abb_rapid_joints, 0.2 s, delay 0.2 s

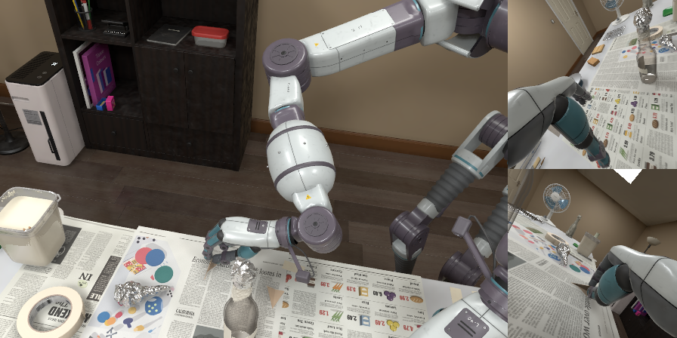R joints 98 30 -99 92 7 -104 116, 837 -188 23, 37 -38 -85, 58 -61 53, 0, tips 21 53 151, 24 72 153, 8 54 88. L joints 60 18 -7 112 17 -102 13, 764 248 175, 0 0 -100, -100 0 0, 119, tips 21 13 152, 30 -130 154, 6 -130 154. Torso joints 406. Camera 1120 289 766, -47 -60 -65, -81 58 5
T_ROB_R: MoveAbsJ [97.6,29.5,-98.7,91.7,7.2,-103.7,116.2], vmax, fine, tool0;
T_ROB_R: g_MoveTo 0.0;
T_ROB_R: Set_thumb [21.5,52.7,151.4];
T_ROB_R: Set_index [24.3,71.8,153.4];
T_ROB_R: Set_middle [8.5,54.1,88.3];
T_ROB_L: MoveAbsJ [59.9,18.0,-6.6,111.6,17.3,-102.0,12.7], vmax, fine, tool0;
T_ROB_L: g_MoveTo 119.0;
T_ROB_L: Set_thumb [21.4,13.5,151.9];
T_ROB_L: Set_index [30.0,-129.6,153.6];
T_ROB_L: Set_middle [5.8,-130.1,154.5];
Set_torso [406.4];

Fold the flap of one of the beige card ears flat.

T_ROB_R: MoveAbsJ [97.7,29.8,-98.3,92.0,7.6,-103.5,116.1], vmax, fine, tool0;
T_ROB_R: Set_thumb [21.4,47.2,152.8];
T_ROB_R: Set_index [24.3,72.9,154.4];
T_ROB_R: Set_middle [8.5,54.6,86.2];
